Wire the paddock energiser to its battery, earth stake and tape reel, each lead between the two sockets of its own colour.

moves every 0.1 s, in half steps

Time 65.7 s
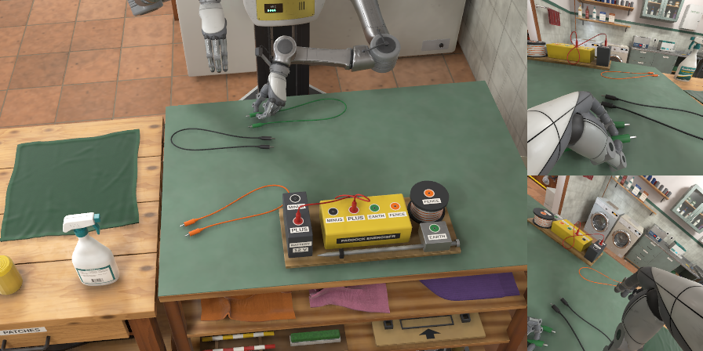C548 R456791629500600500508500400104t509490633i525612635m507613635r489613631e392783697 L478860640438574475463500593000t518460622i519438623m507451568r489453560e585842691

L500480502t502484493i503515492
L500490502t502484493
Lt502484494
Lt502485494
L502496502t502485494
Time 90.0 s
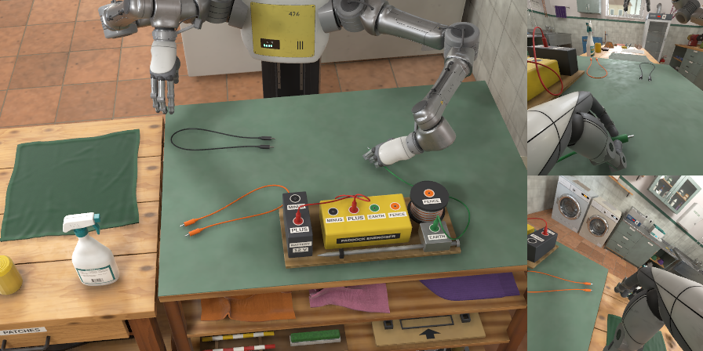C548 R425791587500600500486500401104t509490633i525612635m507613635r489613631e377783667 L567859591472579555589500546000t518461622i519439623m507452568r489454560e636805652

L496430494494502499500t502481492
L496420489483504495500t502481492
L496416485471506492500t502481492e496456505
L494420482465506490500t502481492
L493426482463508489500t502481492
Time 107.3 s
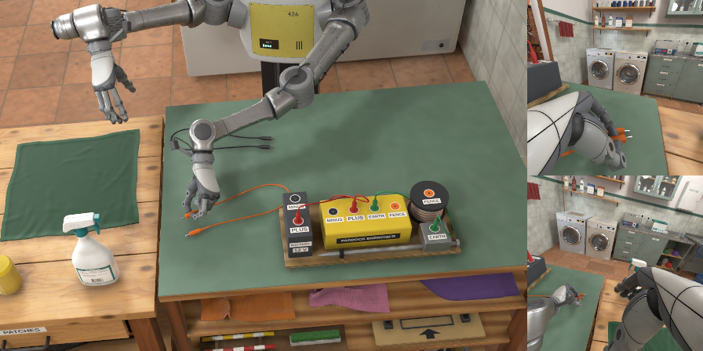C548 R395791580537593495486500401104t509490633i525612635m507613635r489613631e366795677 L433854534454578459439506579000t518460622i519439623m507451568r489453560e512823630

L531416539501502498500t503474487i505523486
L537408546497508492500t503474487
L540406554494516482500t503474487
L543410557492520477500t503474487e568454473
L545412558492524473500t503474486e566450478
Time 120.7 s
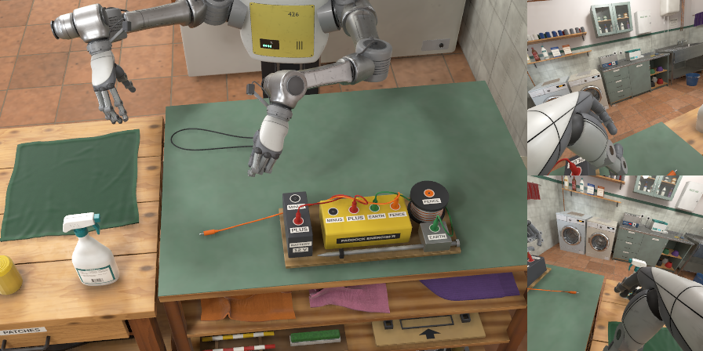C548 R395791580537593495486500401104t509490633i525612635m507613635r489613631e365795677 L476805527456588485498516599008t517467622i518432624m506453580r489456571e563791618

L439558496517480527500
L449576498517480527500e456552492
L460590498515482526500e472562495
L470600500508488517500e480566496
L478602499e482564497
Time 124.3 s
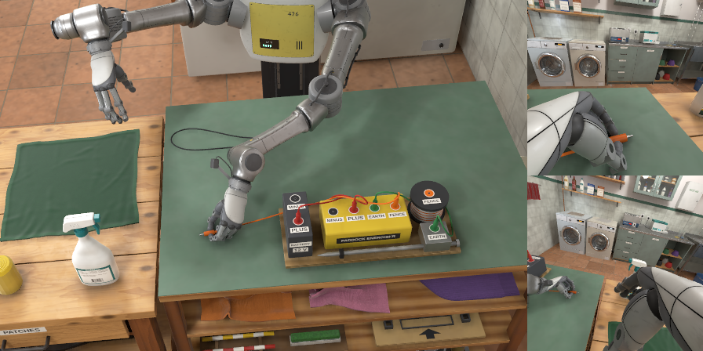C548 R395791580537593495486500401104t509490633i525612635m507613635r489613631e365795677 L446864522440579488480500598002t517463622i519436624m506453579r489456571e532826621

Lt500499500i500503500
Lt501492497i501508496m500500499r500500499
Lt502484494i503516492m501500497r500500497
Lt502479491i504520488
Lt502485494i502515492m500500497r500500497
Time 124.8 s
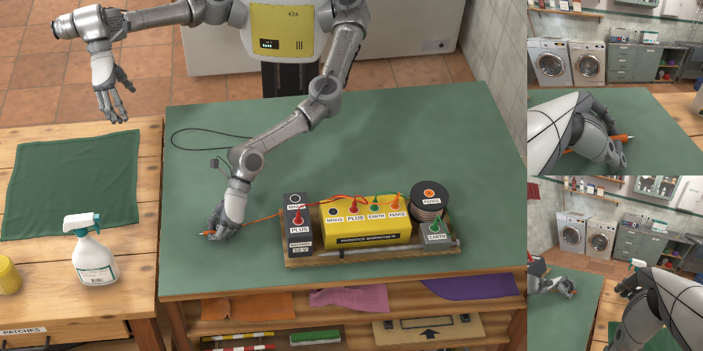C548 R395791580537593495486500401104t509490633i525612635m507613635r489613631e365795677 L446864522440579488480500598000t518460622i520438624m507453577r489456568e532826621

Lt501491497i500509496m500500497r500500497
Lt501491497m500500497r500500497
Lt501491497m500500497r500500497
Lt501491497m500500497r500499497
hold
Lt501491497m500500497r500499497
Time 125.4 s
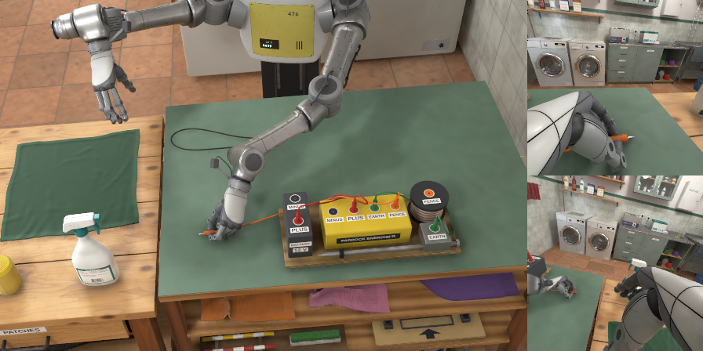C548 R395791580537593494486500401104t509490633i525612635m507613635r489613631e365795677 L446864522440579488480500598000t518460622i520438624m507453572r489455563e532826621

L503496503t501489496i501511494m500500497
L504482506t502485494i502515492m500499497r499499498
L508466508t501485494
L513448514t502485494m500499499r500499499e524474491
L519436521t502485494e536468487
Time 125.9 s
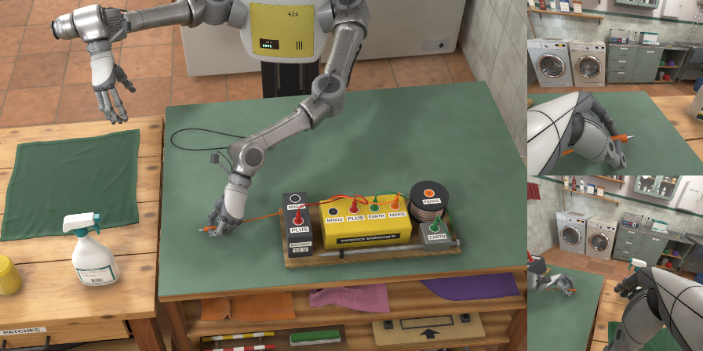C548 R395791580537593495486500401104t509490633i525612635m507613635r489613631e365795677 L447858523440579488480500598000t518460622i519438624m507452568r489454560e536823619

L528424531t502483493i503517491e556464487
L535416541501502498500t502480491i504520488e561458485
L540412548495508491500t502477489i504522486e568450488
L543410551492512483500t503474487i506524484
L546412555490516478500t503471485i506527481
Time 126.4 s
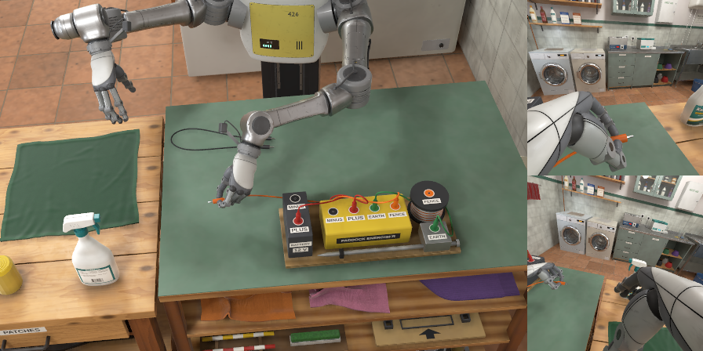C548 R395791580537593495486500401104t509490633i525612635m507613635r489613631e365795677 L454840532442581487483503598000t518460622i519439624m507451568r489454560e554811616

L549414558489518476500t504469483i507529479
L556420557488520473500t504469483i507529479
L565424552486520472500t504469483
L572432546486522472500t504469483e566442513
L577444539487522470500t504469482e566446518
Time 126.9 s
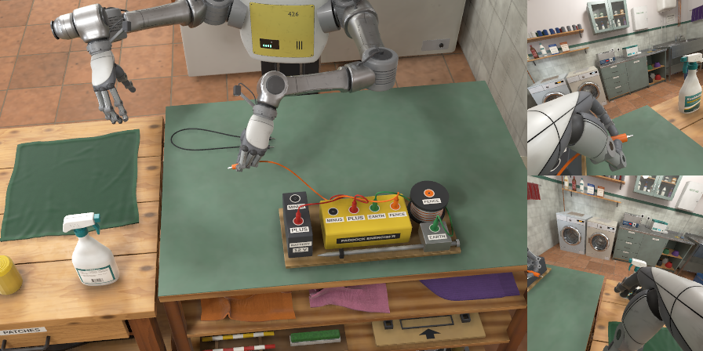C548 R395791580537593495486500401104t509490633i525612635m507613635r489613631e365795677 L469820545459590484500518598000t518460622i519439624m507451568r489454560e571796618

L582452533485522470500t504469482e566454519
L583462529485520470500t504469483e564460523
L586466524485520470500t504469483
L587474520487520470500t504469483
L589478516487520470500t503469483
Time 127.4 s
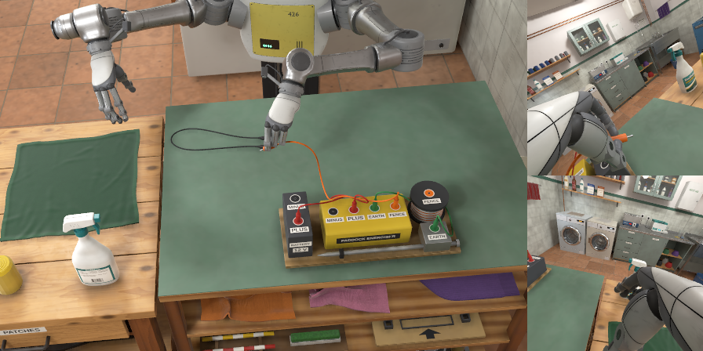C548 R395791580537593495486500401104t509490633i525612635m507613635r489613631e365795677 L492809552482595475526529592000t518460622i519439624m507451568r489454560e590786624

L588482514485520470500t503469483
L587486511484520471500t503469483
L587490511486520472500t503471484i506527481
L587494509487520470500t502476488i505523486m500499499r500499499e560488537
L588494507485520470500t501481491i504518490m500499498e560490539
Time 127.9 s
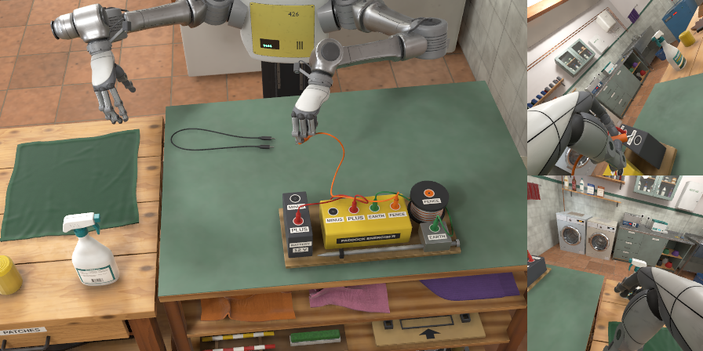C548 R395791580537593495486500401104t509490633i525612635m507613635r489613631e365795677 L515807554502593463550531581000t518460622i519439624m507451568r489453560e607783633

L589496505484520471500t501485494i503514493e559494540
L590500504486520472500t500485494m500501500e558498542
L592500503486520472500t500485493
L595500502486520472500t500485493r500500501
L598504500484520471500t500485493m500500501
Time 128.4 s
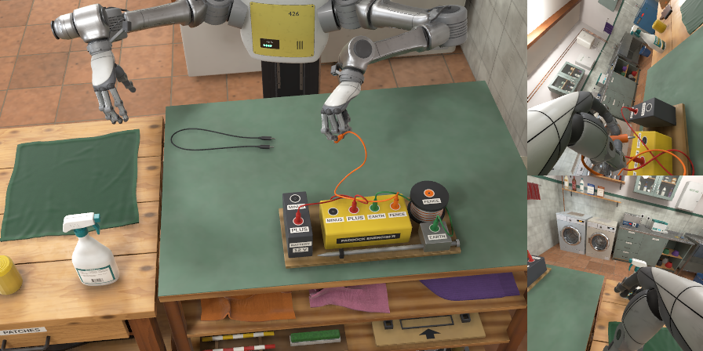C548 R395791580537593495486500401104t509490633i525612635m507613635r489613631e365795677 L539806554516584449571526566000t518460622i523439624m507452567r489453559e623782645

L600506499484520471500t501484493
L605508499484518471500t501484493
L606510497486518472500t501484493
L607512494487518475500t501484493e541500557
L607516489489516476500t501484493
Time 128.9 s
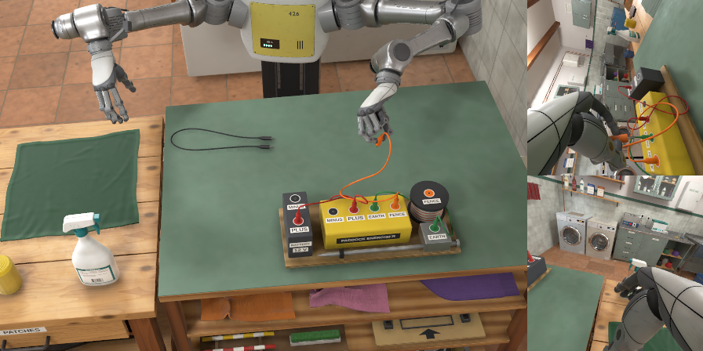C548 R395791580537593494486500401104t509490633i525612635m507613635r489613631e365795677 L566808553526571434586515549000t518460622i523439624m507451567r489453560e636784660

L606520482490514478500t502483492i500516491
L600528475490512483500t502483492
L589540464493506491500t502483492
L576552454t502480491i504518490r500501500
L558558451t503477489i505521487
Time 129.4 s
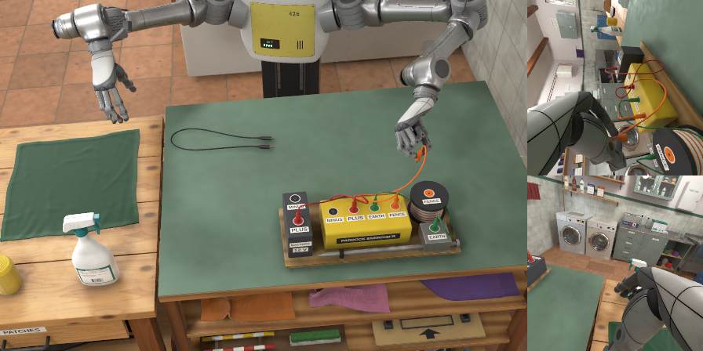C548 R395791580537593494486500401104t509490633i525612635m507613635r489613631e366795677 L589815546528563428591507541000t518460622i519439624m507451567r489453560e641787667

L543558455t502480491i504518490
L531556468t503477488i505521487
L520548478t502480491i504518490
L511538489t502484493i503514493r500499500
L506530496t501484493
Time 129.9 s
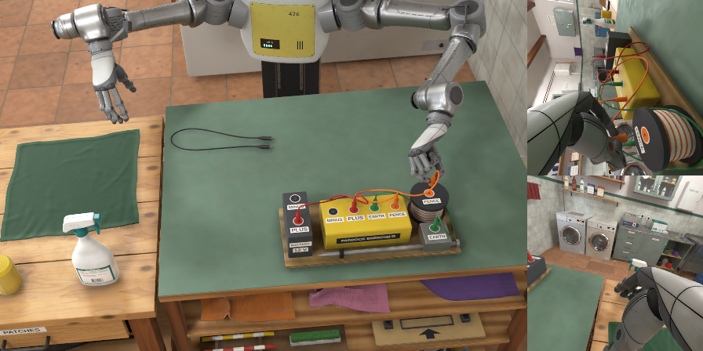C548 R395791580537593495486500401104t509490633i525612635m507613635r489613631e365795677 L598831536528563428591507542000t518460622i519439624m507451567r489453560e640792663

L502516501t501484493
L499504502t501484493
Lt501484493
Lt501484493r500501500
Lt502484493
Lt502484493
L497498501t502484493
Lt502484493
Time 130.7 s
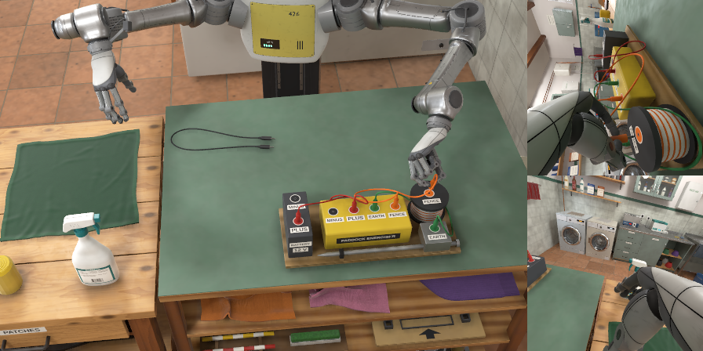C548 R395791580537593495486500401104t509490633i525612635m507613635r489613631e365795677 L598833536528563428591507542000t518460622i521439624m507451567r489454560e640793662

Lt502484493
L498498504t502484493
Lt502484493
Lt502484493
L499500502t502484493
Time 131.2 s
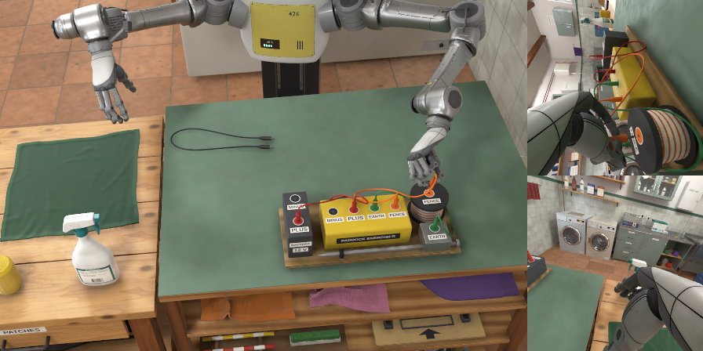C548 R395791580537593495486500401104t509490633i525612635m507613635r489613631e365795677 L598833536528563428591507542000t518460622i521439624m507451567r489454560e640793662

L499502502t502484493
L499504502t502484493
L499506502
L499506502
L499506502
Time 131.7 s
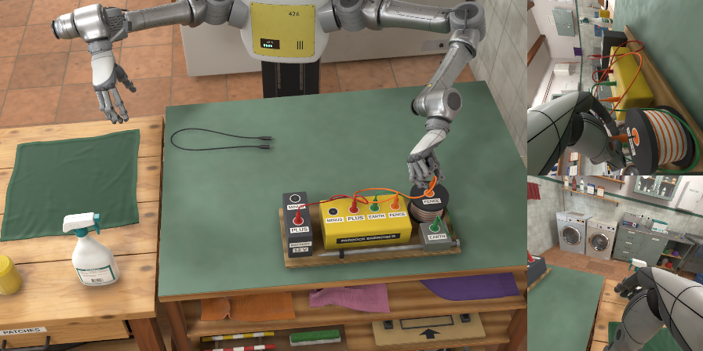C548 R395791580537593495486500401104t509490633i525612635m507613635r489613631e365795677 L598835535528563428591507542000t518460622i521439624m507451567r489454560e640794662

L500504504498502499500
L500504504496502498500
L500504504494500498500
L498504506490500498500
L498504506490500498500
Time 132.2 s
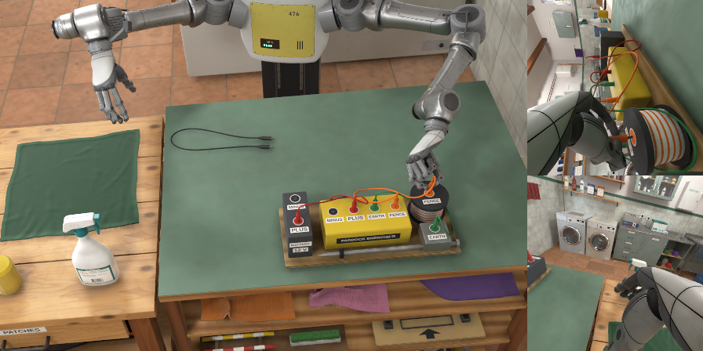C548 R395791580537593495486500401104t509490633i525612635m507613635r489613631e365795677 L598836536529559424591507541000t518460622i521439624m507451567r489454560e642797663

Lt502482492i501515492
Lt503479490i502518489
Lt503476488i503521487
Lt503479490i504518490
Lt503476488i504520488
Lt504473486i505523486
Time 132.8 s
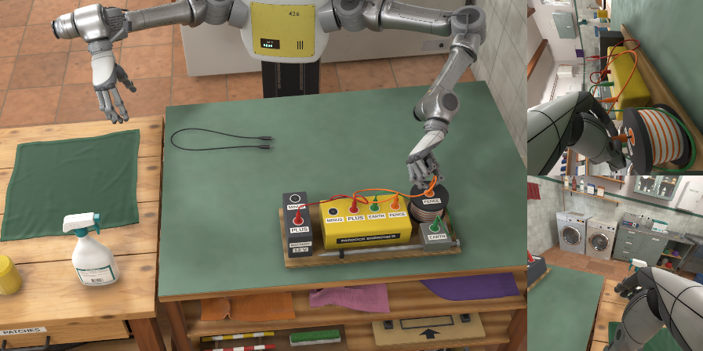C548 R395791580537593495486500401104t509490633i525612635m507613635r489613631e366795677 L598837536529558424591508541000t518460622i519439624m507451567r489454560e642799663

Lt504470484i506526483
L499502502t505465478i507531477
L499506502t505464478
L499510502t505464478
L497512501t505464478
